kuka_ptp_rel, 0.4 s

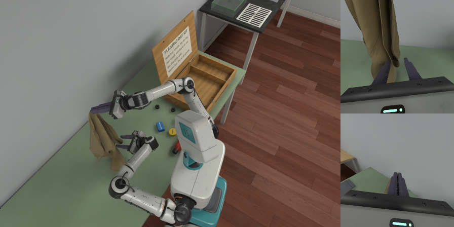R joints 142 18 -96 78 -92 64 51, 590 -4 607, 87 27 -41, 29 -96 0, 3. L joints 107 6 -99 109 -132 89 113, 532 -52 257, 84 -4 -54, 3 -99 12, 50. Torso joints 342. Base. Camera -20 551 1621, 21 -54 -81, -93 -36 0

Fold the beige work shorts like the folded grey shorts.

R: GRIP(0.0)
L: PTP_REL {A1 0.24, A2 0.21, A3 0.33, A4 -0.38, A5 0.40, A6 -0.03, A7 -0.50}
L: GRIP(10.0)
